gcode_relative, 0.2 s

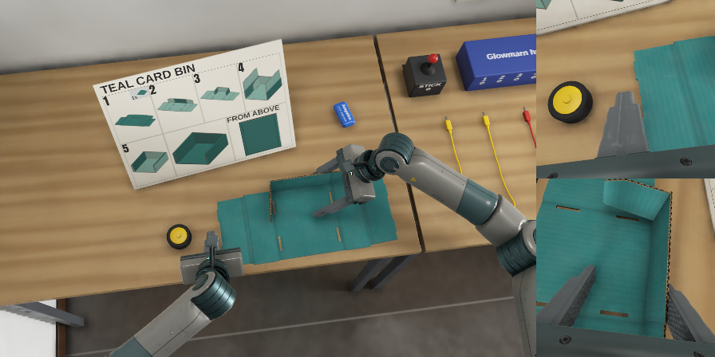R 717 44 820, 1 58 -81, 100 0 1, 80. L 650 307 829, 64 0 -77, 0 -100 0, 0. Base. Camera 308 228 2096, 35 -6 -94, -16 -99 0

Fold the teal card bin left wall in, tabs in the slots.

T1 G91 G1 X0.0 Y0.0 Z0.0 A0.0 B0.0 C0.0 S80.1
